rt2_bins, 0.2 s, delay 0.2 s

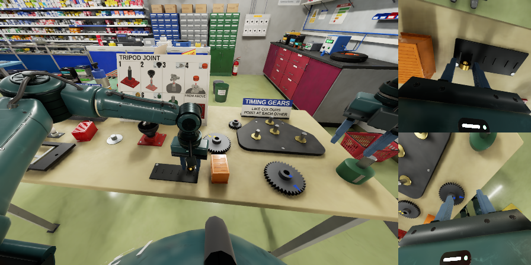R 401 -358 179, 1 -1 -100, -64 -77 0, 55. L 400 68 25, -1 1 -100, 2 100 1, 39. Base. Camera 114 9 421, 77 8 -63, 10 -99 0

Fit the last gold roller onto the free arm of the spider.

0 128 128 128 128 128 128 129 128 128 128 128 128 128 214 128 128 128
